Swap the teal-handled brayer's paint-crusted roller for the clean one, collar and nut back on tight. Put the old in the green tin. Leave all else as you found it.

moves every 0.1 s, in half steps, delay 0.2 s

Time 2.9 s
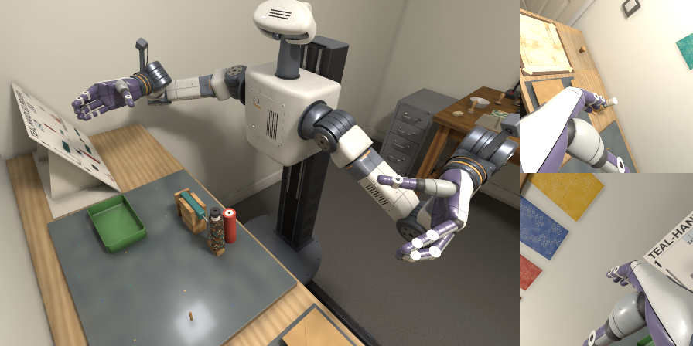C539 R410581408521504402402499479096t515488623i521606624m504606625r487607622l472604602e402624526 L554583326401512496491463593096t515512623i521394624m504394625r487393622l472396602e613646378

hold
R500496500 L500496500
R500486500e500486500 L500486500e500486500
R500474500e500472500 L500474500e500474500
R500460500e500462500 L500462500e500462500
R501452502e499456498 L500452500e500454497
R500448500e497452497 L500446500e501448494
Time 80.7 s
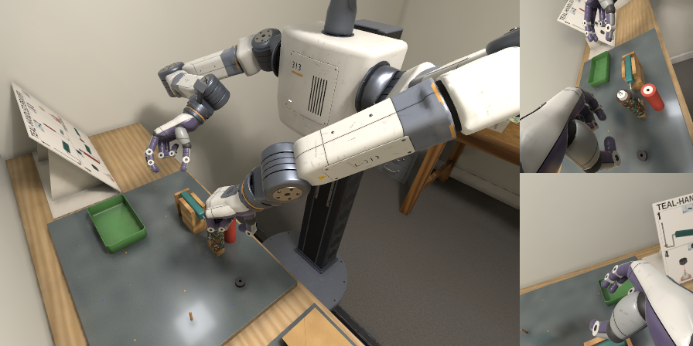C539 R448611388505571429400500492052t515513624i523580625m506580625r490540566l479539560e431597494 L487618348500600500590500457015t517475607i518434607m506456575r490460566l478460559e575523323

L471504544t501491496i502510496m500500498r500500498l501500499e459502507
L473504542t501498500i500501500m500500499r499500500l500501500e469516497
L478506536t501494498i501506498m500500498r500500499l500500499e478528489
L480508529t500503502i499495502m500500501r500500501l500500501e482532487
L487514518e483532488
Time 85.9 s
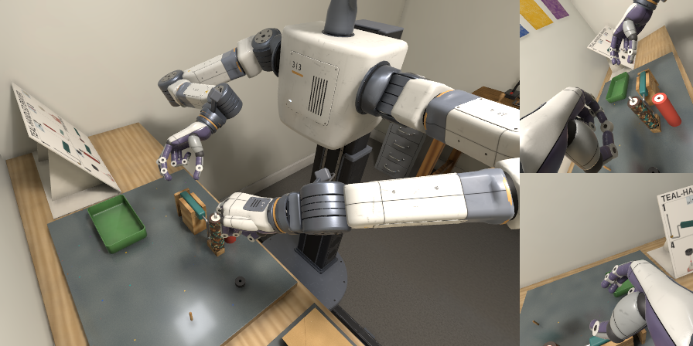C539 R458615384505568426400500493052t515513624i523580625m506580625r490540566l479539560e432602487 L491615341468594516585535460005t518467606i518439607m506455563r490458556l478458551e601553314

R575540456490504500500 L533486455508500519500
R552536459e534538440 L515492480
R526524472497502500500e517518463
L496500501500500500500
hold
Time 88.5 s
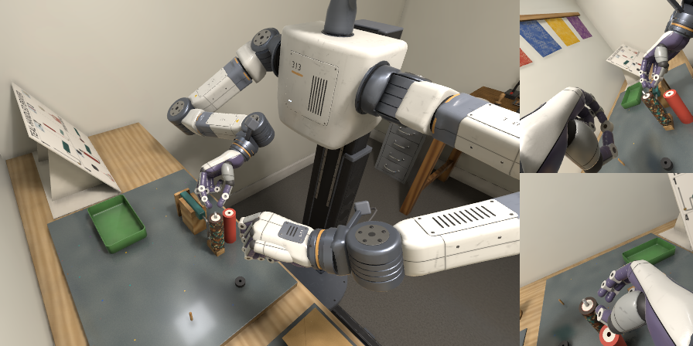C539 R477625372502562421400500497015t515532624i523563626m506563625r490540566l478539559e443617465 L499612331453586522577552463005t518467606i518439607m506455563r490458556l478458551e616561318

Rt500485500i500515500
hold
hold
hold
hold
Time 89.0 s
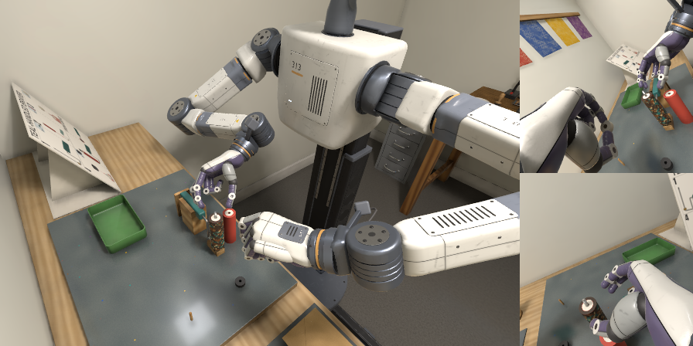C539 R477625372502562421400500497051t515514625i524580625m506580625r490540566l478539559e443617465 L499612331453586522577552463005t518467606i518439607m506455563r490458556l478458551e616561318

hold
R500504497
R502512486
R501520476
R501524469
R501524469
R502520473
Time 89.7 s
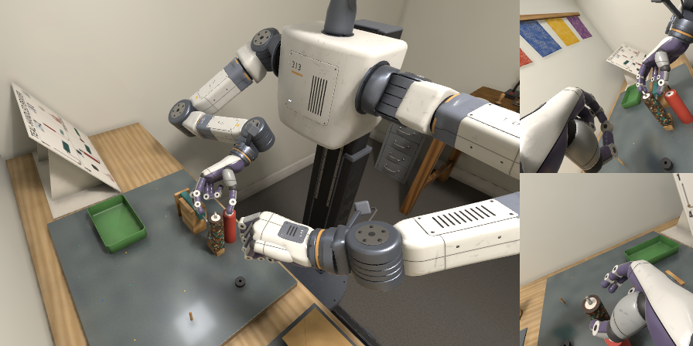C539 R477628369502562421400500497052t515513625i524580625m506580625r490540566l478539559e444618464 L499612331453586522577552463005t518467606i518439607m506455563r490458556l478458551e616561318

R502514483
R501508492
hold
R500500500
hold
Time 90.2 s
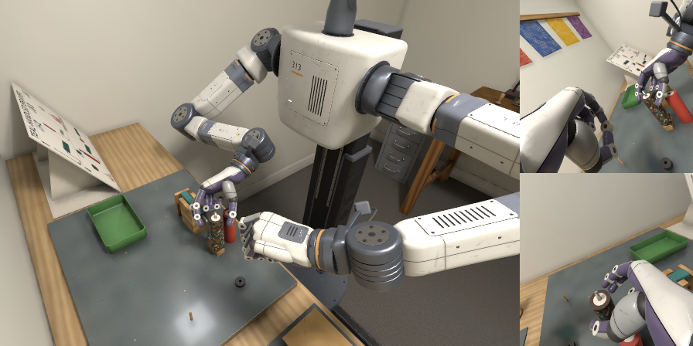C539 R477632364502562421400500497052t515513625i524580625m506580625r490540566l478539559e446620461 L499612330453586522577552463005t518467606i518439607m506455563r490458556l478458551e616561318

Rt500505500i500496500m500496500 Lt499495498i501506497r500499500
Rt500513500i500488500m500488500
Ri500488500m500488500
Rt500512500i500488500m500488500
Rt500503499i500499499m500499499
Rt501510497i499498499m500498498r500500498l501500498
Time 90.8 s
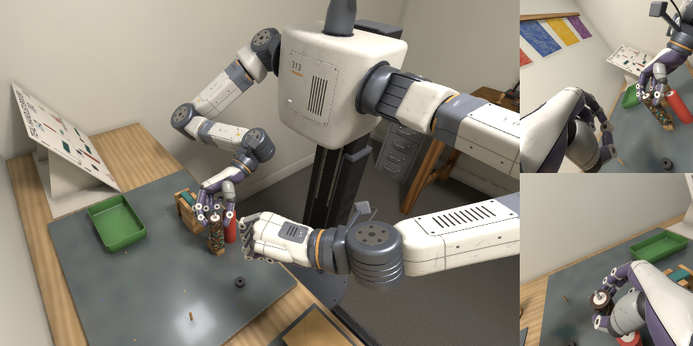C539 R477632364503562421400500497031t515524625i524569625m506569625r490540566l478539559e446620461 L499612330453586522577552463005t517467606i518439607m506455563r490457556l478458551e616561318

Rt502518494i499495498m500494497r500500497
Rt502520494i499492498m499492497l501501497
Rt502521494i499489498m499489497r500500497
Rt501520494r500500497l501500498
Rl500500498
Rr500500497l500500498
Ri499491497l500500498
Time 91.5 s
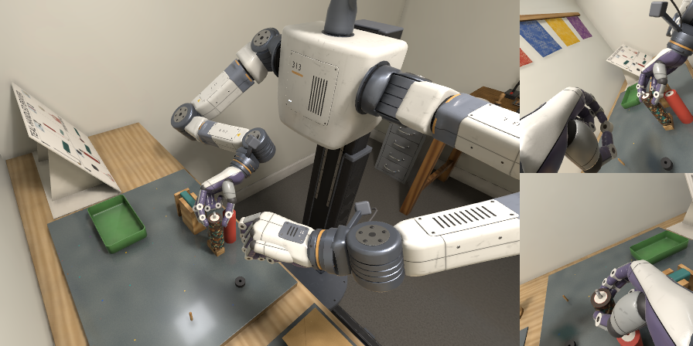C539 R477632364502562421400500497026t515527624i523567625m506568625r490540562l479540556e446620461 L499612330453586522577552463005t516467606i518439607m506455563r490457556l478458551e616561318

hold
R498494501r500501498l500501498
R498478501e492488491
R500456500e491480482
R500432500r499501498l500501499e489474473
R500418500e489470468 Lt501495498
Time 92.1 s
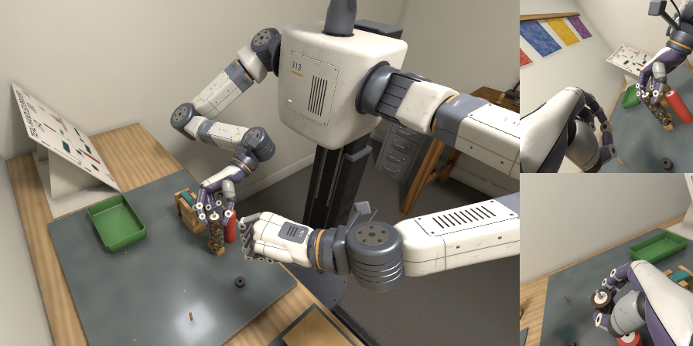C539 R477630364502562421400500497026t515526624i523566625m506568625r490541558l479541552e446619460 L499612330453586522577552463005t516467606i518439607m506455563r490457556l478458551e616561318

R500408500e490466462
R500404500r500502499e492462458
R500406500e493460457
R496416501504498502500e493458462
R481438502512496506500e485456478
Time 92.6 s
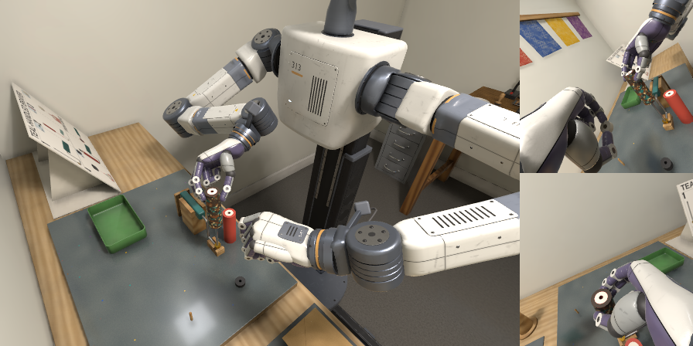C539 R477609364502562421400500497026t515526624i523567625m506568625r490542556l478542551e443611452 L499612330453586522577552463005t517467606i518439607m506455563r490457556l478458551e616561318

R467468503522492508500
R454496506530490512500
R449512507533488512500
R448516508536488512500
R448518508536488512500
